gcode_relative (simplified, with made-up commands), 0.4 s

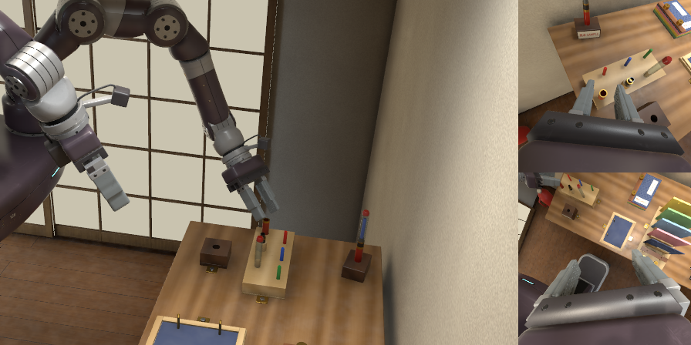R 340 -127 349, 34 27 -90, 61 -79 -1, 94. L 547 276 89, 60 -37 -71, -53 -85 -1, 38. Base. Camera 697 -997 898, -12 87 -49, 98 17 7

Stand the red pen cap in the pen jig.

T2 G91 G1 X0.3 Y0.2 Z-25.7
